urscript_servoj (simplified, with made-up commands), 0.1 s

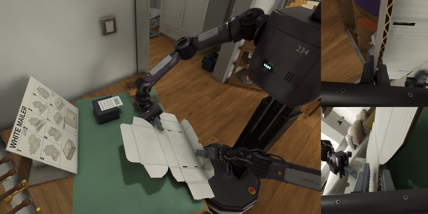R joints 51 38 -83 44 -50 72 -131, 509 -176 837, 0 98 -18, 72 -13 -68, 16. L joints 18 44 -68 105 -18 -17 -12, 368 -16 779, 29 -69 -66, 84 -15 53, 3. Torso joints 767. Base. Camera 790 290 1529, -36 -61 -70, -89 45 6
right: servoj([0.8893, 0.6716, -1.4504, 0.7674, -0.8807, 1.2573, -2.2843])
right: rq_move(218)
left: servoj([0.3084, 0.7673, -1.1870, 1.8408, -0.3152, -0.2941, -0.2040])
left: rq_move(249)
set_torso([0.767])
set_base([0.000, 0.000, 0.0000])

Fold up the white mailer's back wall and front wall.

right: servoj([0.8712, 0.6936, -1.4297, 0.8120, -0.8319, 1.2078, -2.3474])
right: rq_move(255)
left: servoj([0.3786, 0.7389, -1.1459, 1.8349, -0.5126, -0.3162, -0.0227])
left: rq_move(254)
set_base([0.000, 0.000, 0.0002])
